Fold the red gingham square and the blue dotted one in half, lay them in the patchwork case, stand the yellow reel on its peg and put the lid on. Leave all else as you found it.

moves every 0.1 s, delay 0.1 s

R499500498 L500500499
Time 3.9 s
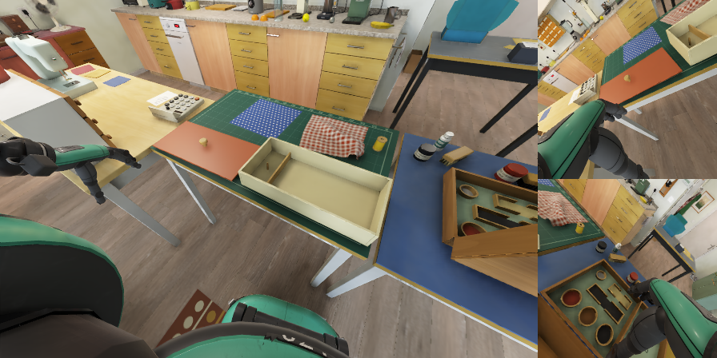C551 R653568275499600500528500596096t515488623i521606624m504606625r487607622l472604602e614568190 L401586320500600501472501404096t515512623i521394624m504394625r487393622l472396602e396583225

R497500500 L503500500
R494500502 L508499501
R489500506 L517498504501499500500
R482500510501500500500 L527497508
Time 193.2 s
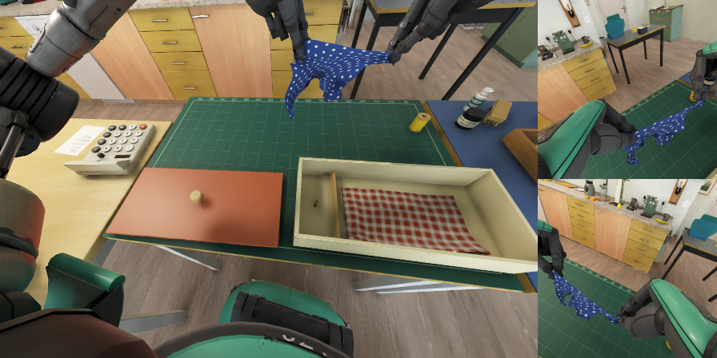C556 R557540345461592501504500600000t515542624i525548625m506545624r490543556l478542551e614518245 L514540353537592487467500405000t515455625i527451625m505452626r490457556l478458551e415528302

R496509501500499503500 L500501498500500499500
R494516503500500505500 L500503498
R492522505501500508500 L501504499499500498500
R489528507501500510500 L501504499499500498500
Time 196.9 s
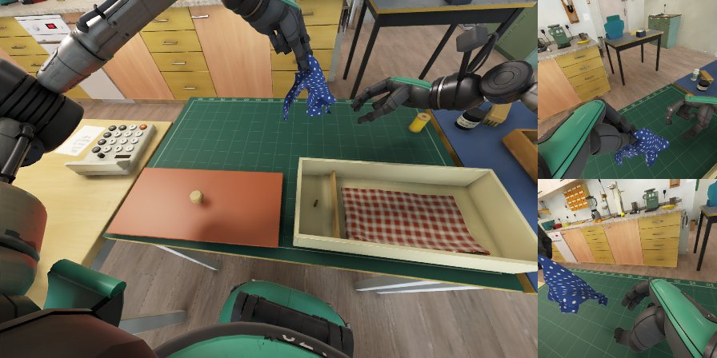C556 R554573347425566502503500600036t515521625i524572626m507573625r490540566l478539560e617542239 L516545353545588484467499405000t515455625i527451625m505452626r490457556l478458551e412532301

hold
R496499497501500501500t500504500i500496500m500496500
R492499495501501504500t500505499i500498499m500498499
R486498493501503507500t500512498i500494499m499495499r500500498l500501498
R480497492501504510500t500502500i500499500m500499500r500501500l501500500
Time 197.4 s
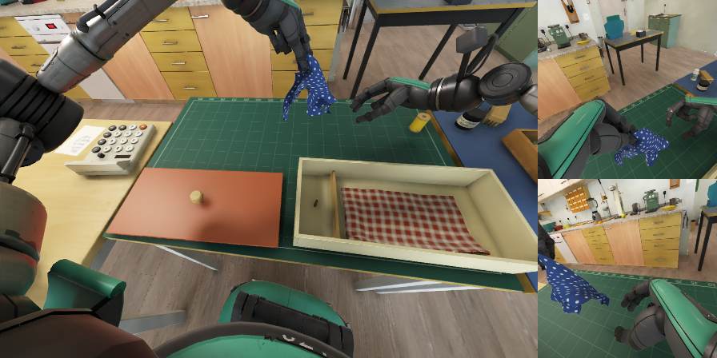C556 R553573347423564503503500600031t515524624i523570625m507570625r490540566l478539560e617543239 L516545353545588484467499405000t515455625i527451625m505452626r490457556l478458551e412532301

R474496490501504513500t500507498i500496499m500496499r500500499l501500499
R471496490501504514500t500495501i500501501m500500501r500500501l500500501
R471496491501504512500l500500501e497505504
R472497494501503510500e496501508
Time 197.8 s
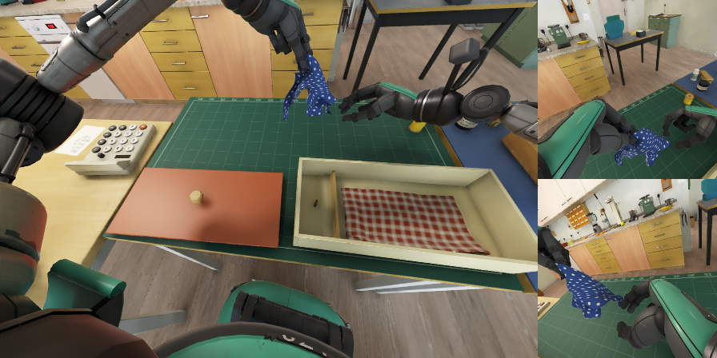C556 R543571344414550508509500600021t515530623i524567625m506567624r490540565l479539559e617545237 L516545353545588484467499405000t515455625i527451625m505452626r490457556l478458551e412532301

R473497497501502506500t500498500e494499513
R474498499501501503500e492498516
R478497500
R481498500
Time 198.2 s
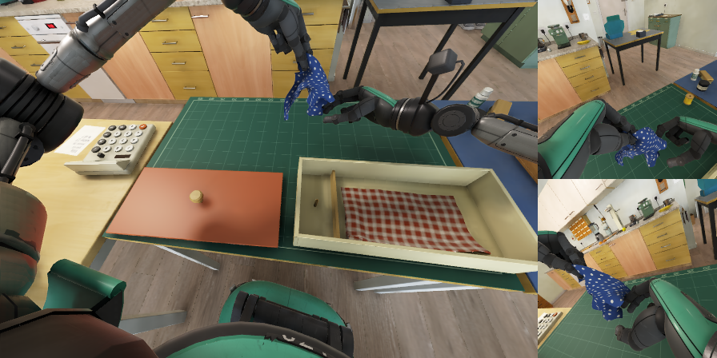C556 R532570343410541512513500599028t515525624i524568626m506568626r490540566l479539560e616543240 L516545353545588484468499405000t515455625i527451625m505452626r490457556l478458551e412532301

R485499499500500500500
R490499499
R494499498
hold
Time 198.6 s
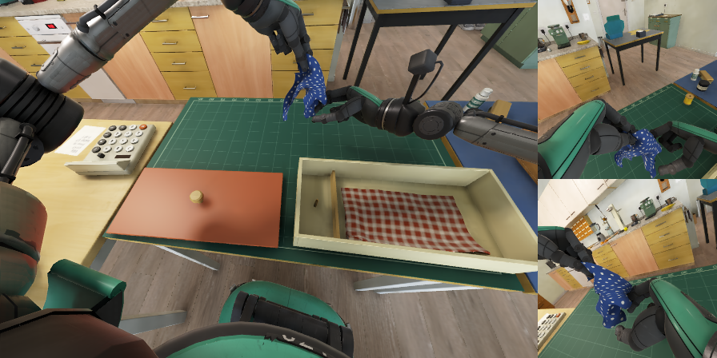C556 R526569344410541512512499599028t515525624i524568626m506568626r490540566l479539560e615541243 L516546353545588484468499405000t515455625i527451625m505452626r490457556l478458551e413532301

hold
R498500498
hold
hold
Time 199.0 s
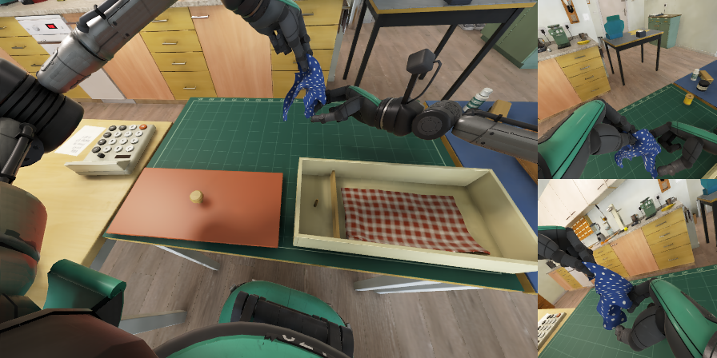C556 R526569344410541512513499599028t515525624i524568626m506568626r490540566l479539560e615541244 L516545353545588484467499405000t515455625i527451625m505452626r490457556l478458551e413532301

hold
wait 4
R497499498t500504501i500493500m500494500
hold
Rt500505500i500493500m500494500
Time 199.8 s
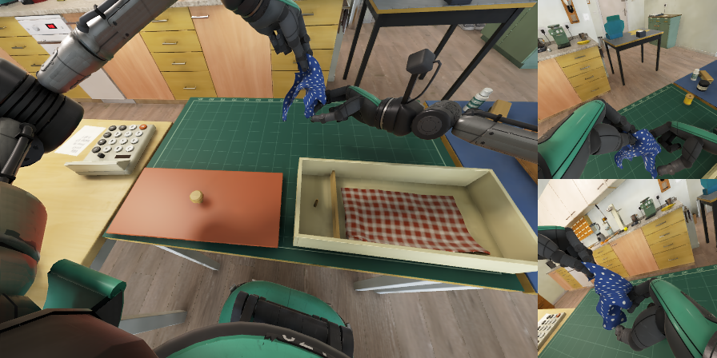C556 R526569344410541512513499599026t515526624i524567626m506567626r490540566l479539560e615541244 L516545353545588484468499405000t515455625i527451625m505452626r490457556l478458551e412532301

Rt500506499i500493499m500494499
Rt500506499i500493499m500494499
Ri500494500m500495500
Rt500504500i500495500m500496500
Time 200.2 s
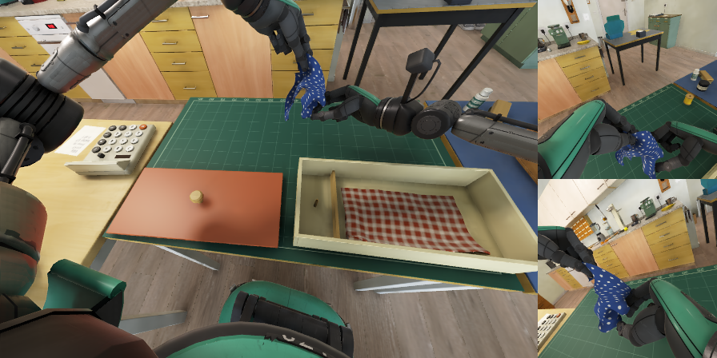C556 R526569344410541512513499599010t515533624i524557625m506558625r490540566l479539560e615540244 L516545353545588484468499405000t515455625i527451625m505452626r490457556l478458551e412532301

Ri500495500m500495500
Rt500504500i500494499m500495500
Rt500504500i500495499m500495500
Rt499504500i500496499m500495500
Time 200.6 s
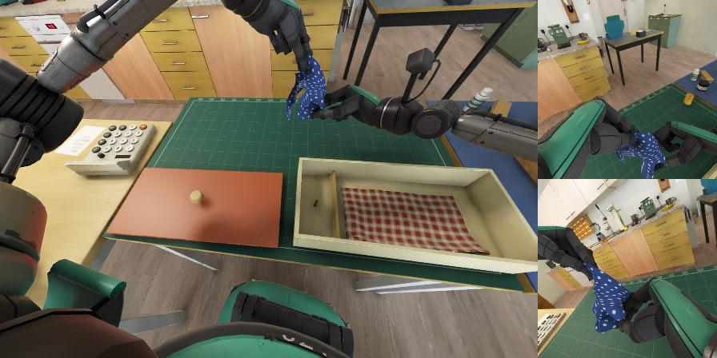C556 R526569344410541512513499599000t516537624i524550625m506552625r490540566l479539560e615540244 L516545353545588484467499405000t515455625i527451625m505452626r490457556l478458551e413532301

Rt500504500m500496500
Rt500505500
Rt500506500
Rt500507499
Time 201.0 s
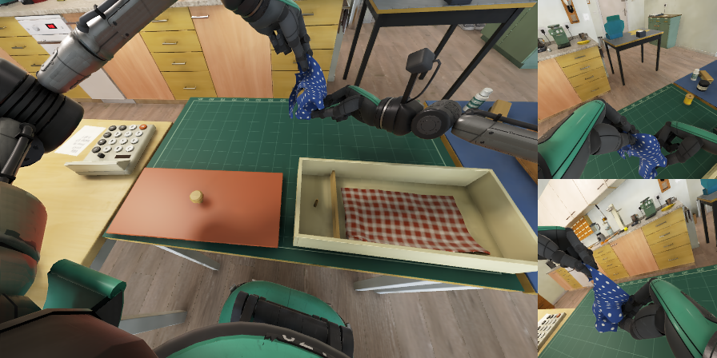C556 R526569344410541512513499599000t515539625i525548625m506548626r490540566l479539560e615540244 L516545353545588484467499405000t515455625i527451625m505452626r490457556l478458551e412532301

Rt500507499
Rt501511496i498495498m499494497r500500499l500500499
Rt501518493i496491497m499490495r500500497l500500497
Rt502523490i495489495m498488493l501500497
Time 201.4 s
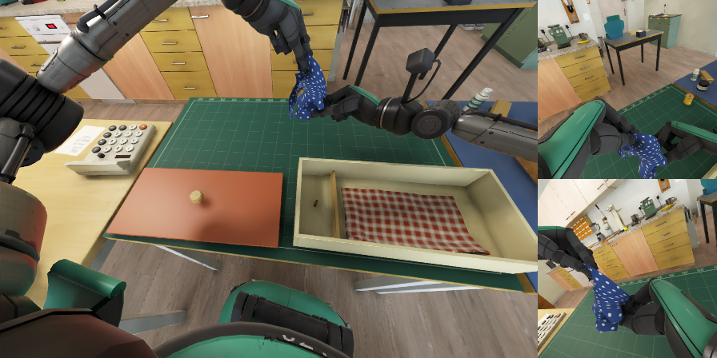C556 R526569344410541512513499599000t515542625i525548625m506548626r490540565l479539559e615540244 L516545353545588484467499405000t515455625i527451625m505452626r490457556l478458551e412532301

Rt502522490i496489495r500500497l501501497
Rr500500497l501501497
Rr500500497
Rt501521491r500500497l500500498
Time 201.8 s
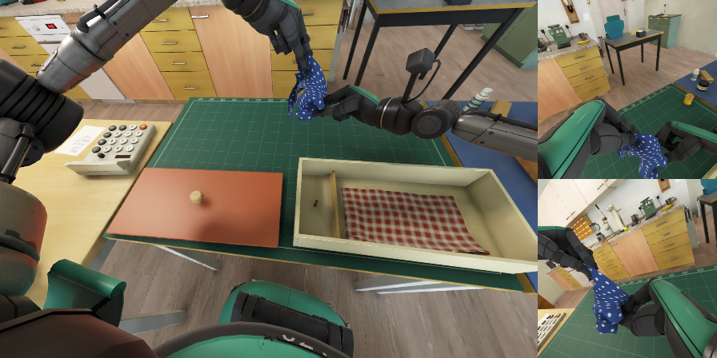C556 R526569344410541512513499599000t516542625i525547625m508547626r490540561l479540555e615540244 L516545353545588484468499405000t515455625i527451625m505452626r490457556l478458551e412532301

Ri495491496m497490494r500501497l500500498
Rl500500498
Rr500501498l500501498
Rr499501498
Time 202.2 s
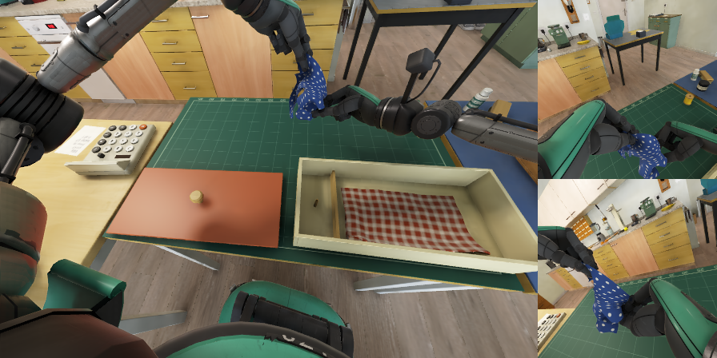C556 R526569344410541512513499599000t515543624i524548625m506547625r490541558l479540552e615540244 L516545353545588484467499405000t515455625i527451625m505452626r490457556l478458551e412532301

Rm499490494l500501499
Rr499501499l500501499
Rr500502499
hold
Rr500501500
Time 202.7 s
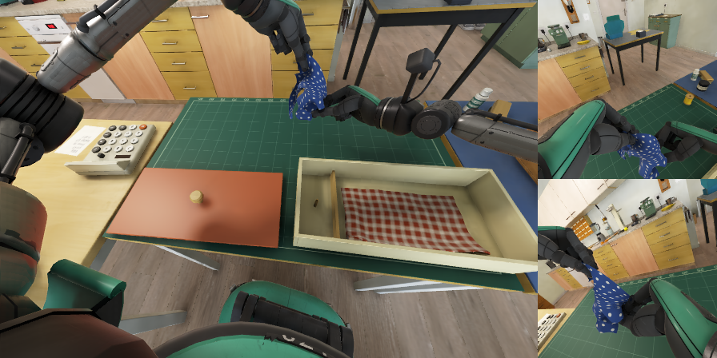C556 R526569344410541512513499599000t516543625i524548625m507547625r490543556l478542551e615540244 L516545353545588484467499405000t515455625i527451625m505452626r490457556l478458551e412532301

hold
hold
hold
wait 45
R498500496500502500500
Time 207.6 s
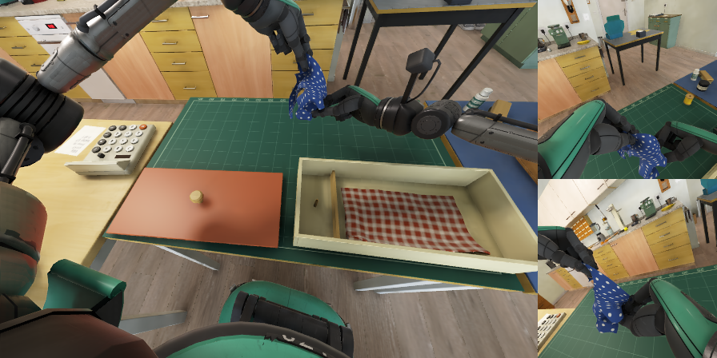C556 R526569344410541512513499599000t516543625i524548625m507547625r490543556l478542551e615540244 L516545353545588484468499405000t515455625i527451625m505452626r490457556l478458551e412532301

R499501494500504500500t501514494i498495498m499496497r500499501l500499501e499501502
R500501493500506500500t500497499i500507501m500509500r500498503l501498505
R501502493499508500500t499483500i500520501m500520500r500496507l501497506
R502501492500511500500t499481500i500519500m500517500r500498508l501499506
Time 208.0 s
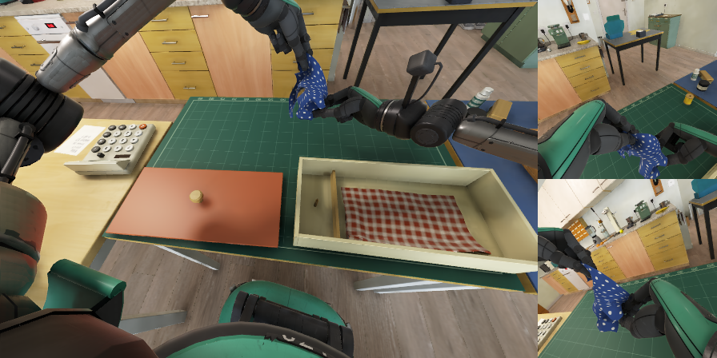C556 R526569343411541517519500598000t516542624i524552626m507552625r490542558l478540554e615542242 L516545353545588484468499405000t515455625i527451625m505452626r490457556l478458551e413532301

R503501490500514500500i499515499m499514500l500500504
R504500490500516500500r500501503
R505500491500516500500l500500501e495523492
R504501491501515500500m500501500r500500501
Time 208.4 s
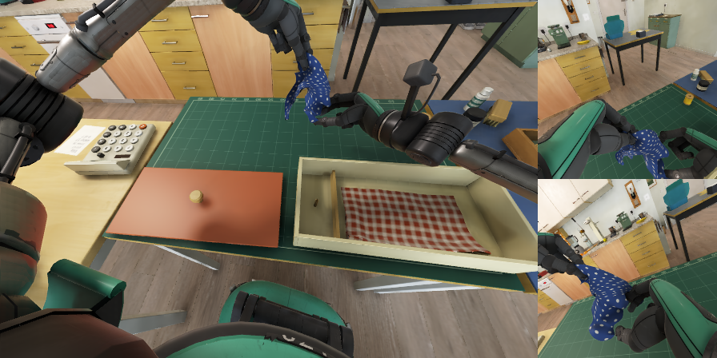C556 R528569340416541535539500592031t515524624i523570625m506570625r490540565l478539559e615555235 L516545353545588484467499405000t515455625i527451625m505452626r490457556l478458551e412532301

R504501491501515500500
R503501491500514501500
R503501492500512501500
R502501494500509500500
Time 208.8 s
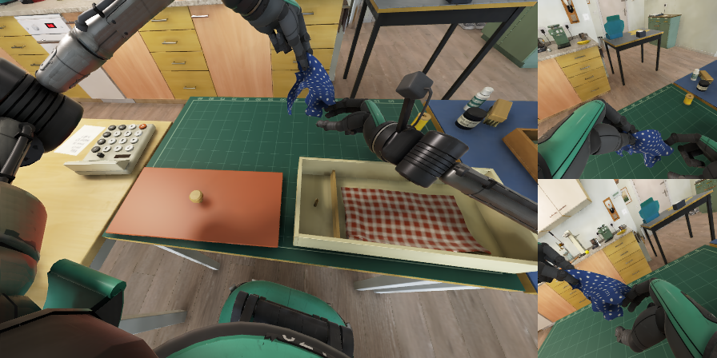C556 R531569338425541552557501582032t515524624i523571625m506570625r490540566l478539559e613563232 L516545353545588484467499405000t515455625i527451625m505452626r490457556l478458551e412532301

R501500496500506500500
R500500497500503500500
hold
hold
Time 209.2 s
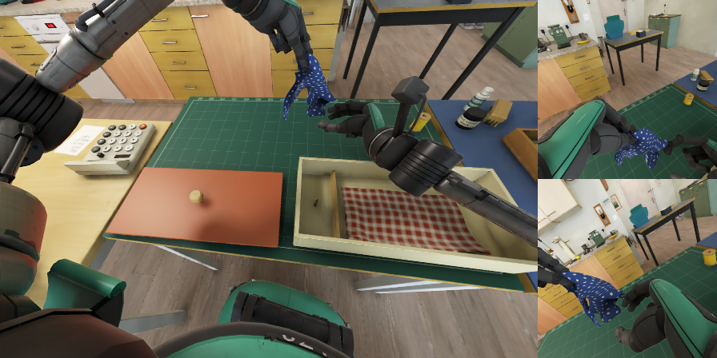C556 R531569337429541557563501578032t515524624i523571625m506570625r490540566l478539559e611565232 L516545353545588484468499405000t515455625i527451625m505452626r490457556l478458551e413532301

hold
hold
hold
hold
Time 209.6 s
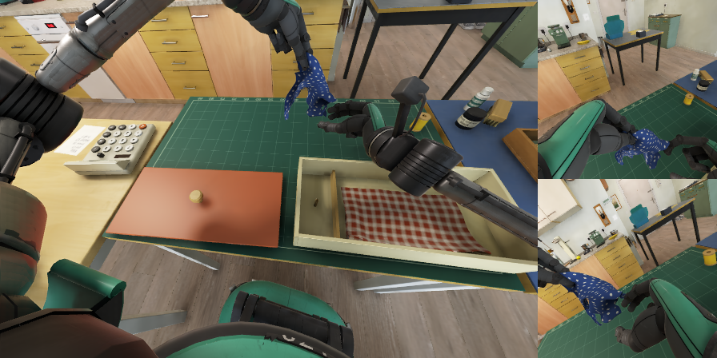C556 R531569337429541557563501578032t515524624i523571625m506570625r490540566l478539559e611565232 L516545353545588484468499405000t515455625i527451625m505452626r490457556l478458551e412532301

hold
hold
hold
hold
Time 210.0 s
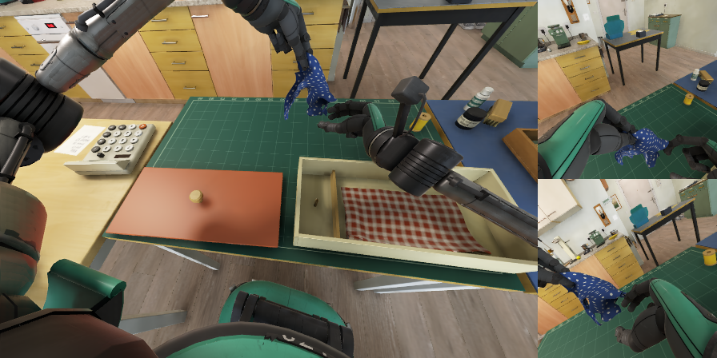C556 R531569337429541557563500578032t515524624i523571625m506570625r490540566l478539559e611565232 L516545353545588484468499405000t515455625i527451625m505452626r490457556l478458551e412532301

hold
hold
hold
hold
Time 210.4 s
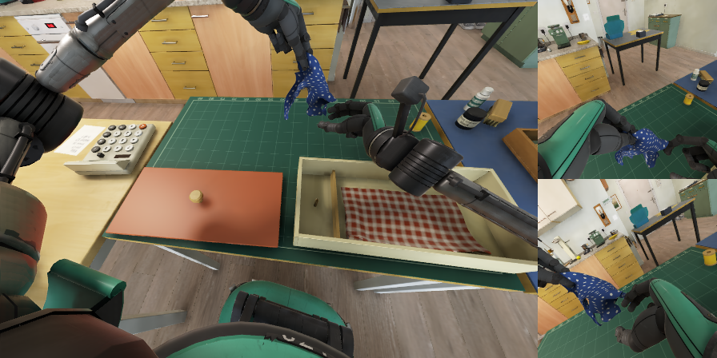C556 R531569337429541557563500578032t515524624i523571625m506570625r490540566l478539559e611565232 L516545353545588484468499405000t515455625i527451625m505452626r490457556l478458551e412532301

hold
hold
hold
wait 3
R499500504
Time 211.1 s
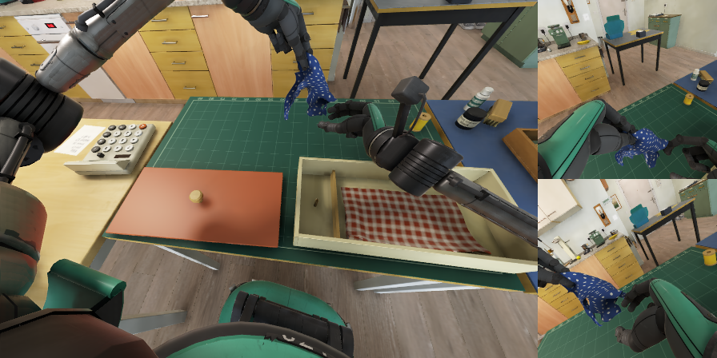C556 R531570337429541557563500578032t515524624i523571625m506570625r490540566l478539559e611565232 L516545353545588484468499405000t515455625i527451625m505452626r490457556l478458551e412532301

R498500509
R494500510
R490499508e491501516
R488499506e490502516
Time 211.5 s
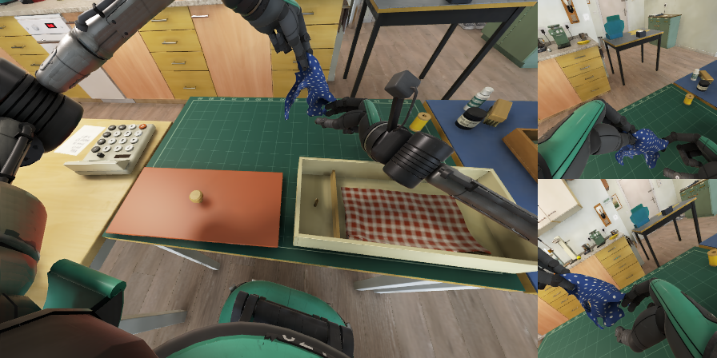C556 R530569340429541557563501578032t515524624i523571625m506570625r490540566l478539559e610566234 L516545353545588484468499405000t515455625i527451625m505452626r490457556l478458551e412532301

R486498503e489503514
R487499501e489504512
R489500501t500502500i500499500m500498500e491503510
R493501501t500504500i500497500m500495500
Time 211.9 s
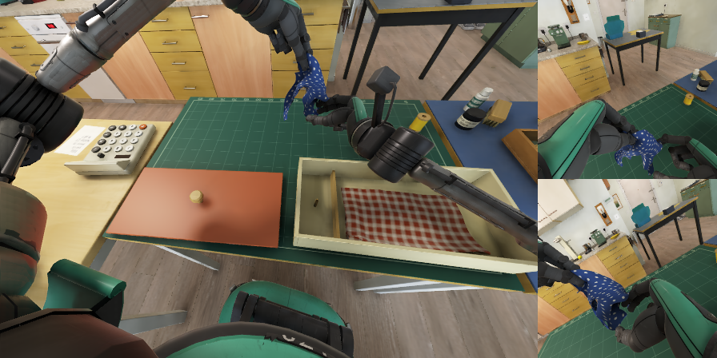C556 R525569342429541557563500578032t515524624i523571625m506570625r490540566l478539559e606567239 L516545353545588484467500405000t515455625i527451625m505452626r490457556l478458551e413532301

R498500501
R501500501t500503500i500497500m500495500
R502500501t500503500i500497500m500495500
Rt500503500i500497500m500495500
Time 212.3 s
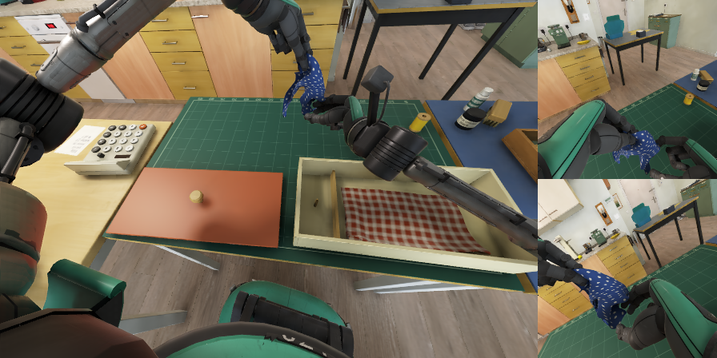C556 R524569343429541557563500578023t515528624i523567625m506564625r490540566l478539559e605568240 L516545353545588484467499405000t515455625i527451625m505452626r490457556l478458551e412532301

Rt500503500i500497500m500495500
Rt500503500i500497500m500495500
Rt500503500i500497500m500495500
Rt500503500i500496500m500495500
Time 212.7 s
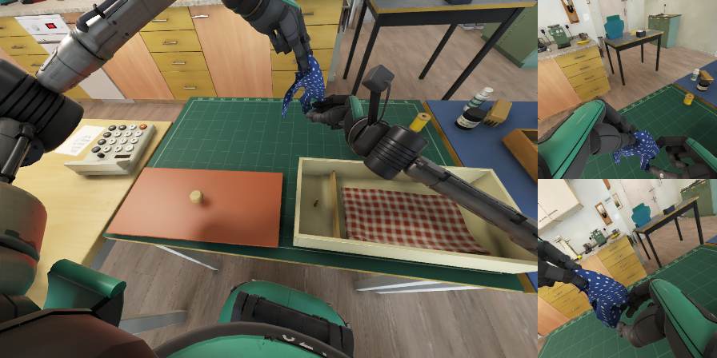C556 R524569343429541557563500578014t515531624i523563625m506558625r490540566l478539559e605568240 L516545353545588484468499405000t515455625i527451625m505452626r490457556l478458551e412532301

Rt500503500m500495500
Rt500504500i500496500m500495500
Ri500496500m500495500
Rt500504500i500496500m500495500
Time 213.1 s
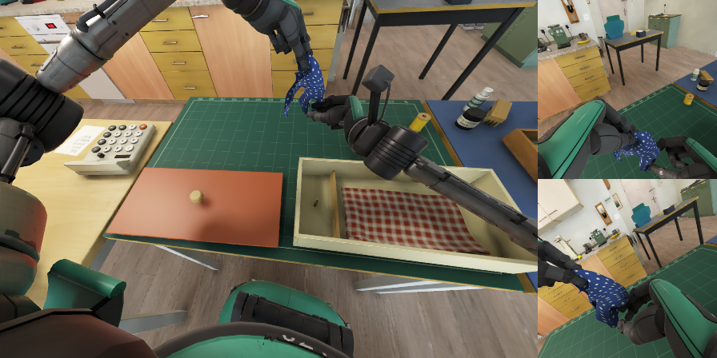C556 R524569343429541557563500578005t515536624i523559625m506551626r490540566l478539559e605568240 L516545353545588484468499405000t515455625i527451625m505452626r490457556l478458551e412532301

Rt500504500i500496500
Rt500504500i500496500m500497499
Rt500504500i500496500m500498499
Rt500505500i500495500
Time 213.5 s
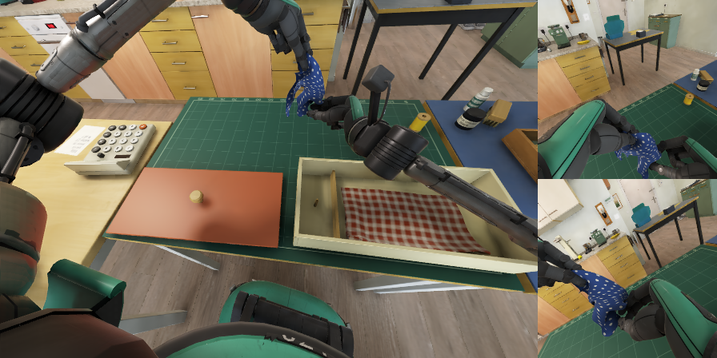C556 R524569343429541557563500578000t515539624i524554625m506548626r490540566l478539559e605568240 L516545353545588484468499405000t515455625i527451625m505452626r490457556l478458551e412532301

Rt500506500i500495500
Rt499506499i500495499
Rt499507499i500497499m500499499
Rt500510496i498495498m499494497r500500499
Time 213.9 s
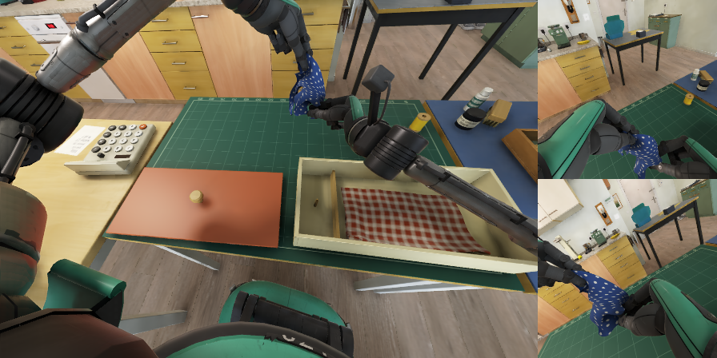C556 R524569343429541557563500578000t515541625i524550626m506549626r490540566l478539559e605568240 L516545353545588484468499405000t515455625i527451625m505452626r490457556l478458551e412532301

Rt501518493i497492497m499490495r500500497l501500497
Rt502522490i496490496m498488494
Ri497490496m498489494r500500497
Rr500500497l501501498
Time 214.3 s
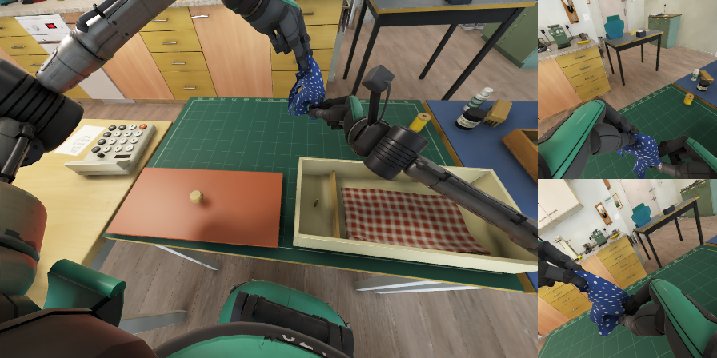C556 R524569343429541557563500578000t516543625i523550626m508548626r490540563l479539557e605568240 L516545353545588484468499405000t515455625i527451625m505452626r490457556l478458551e412532301

Rr500500497l501501498
Rr500500497l500500498
Rr500500497l500500498
Rl500500498
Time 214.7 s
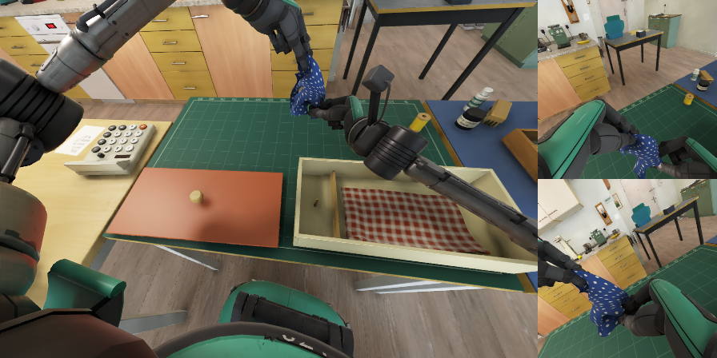C556 R524569343429541557563500578000t516543625i524549625m508548626r490540560l479540554e605568240 L516545353545588484467499405000t515455625i527451625m505452626r490457556l478458551e412532301

Rr500501498l500501498
hold
Rr500501499l500501499
Rr499501499l500501499
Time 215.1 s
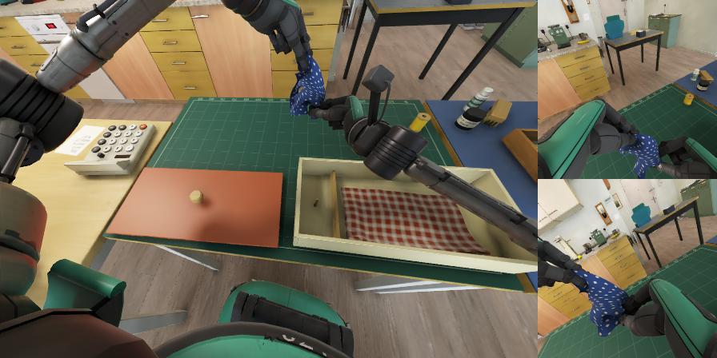C556 R524569343429541557563500578000t516543625i524549625m508548626r490541557l479541552e605568240 L516545353545588484468499405000t515455625i527451625m505452626r490457556l478458551e412532301

hold
Rr500501499
Rr500502499
hold
hold
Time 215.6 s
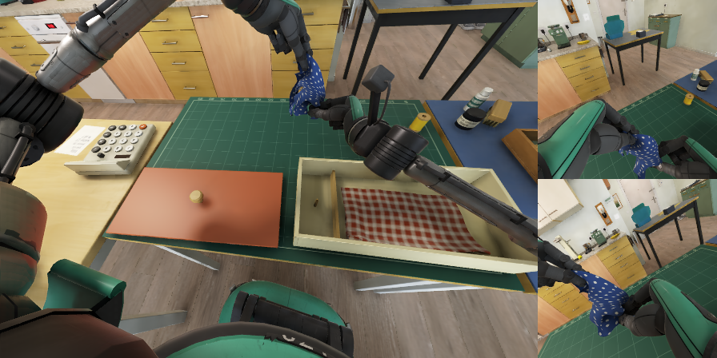C556 R524569343429541557563500578000t516543625i524549625m508548626r490543556l478542551e605568240 L516545353545588484468499405000t515455625i527451625m505452626r490457556l478458551e412532301

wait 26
R501499498501500501500t501520491m497490494 L500497499
R502497498502499503500t500508496i499500499m498499497r500499502l500499501 L500494499
R503494497504497506500t499488500i501516502m499516500r500498506l501498506 L500488498
R505491497506496509500t499477500i501523500m500522500r500499506l500499505 L500484498
